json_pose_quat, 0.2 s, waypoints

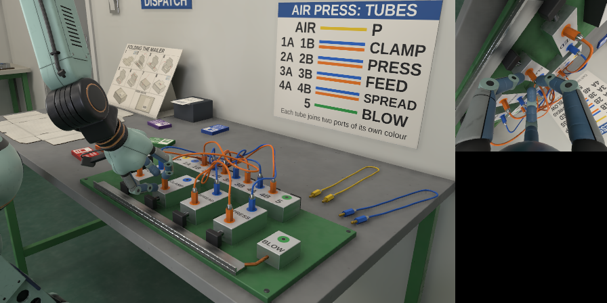R 133 -480 71, 66 -3 -75, 75 3 66, 20, tips 0 -21 147, 13 11 145, -14 9 145. Base. Camera -435 -1025 406, 79 51 -34, 54 -84 0
{"arm": {"position": [0.133, -0.480, 0.071], "rotation": [0.264, 0.657, 0.666, 0.236], "gripper": 0.020, "thumb": [0.000, -0.021, 0.147], "index": [0.013, 0.011, 0.145], "middle": [-0.014, 0.009, 0.145]}, "base": [0.000, 0.000, 0.000]}

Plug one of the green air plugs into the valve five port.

{"arm": {"position": [0.118, -0.479, 0.095], "rotation": [0.275, 0.665, 0.656, 0.226], "gripper": 0.025, "index": [0.017, 0.011, 0.146], "middle": [-0.017, 0.011, 0.146]}}
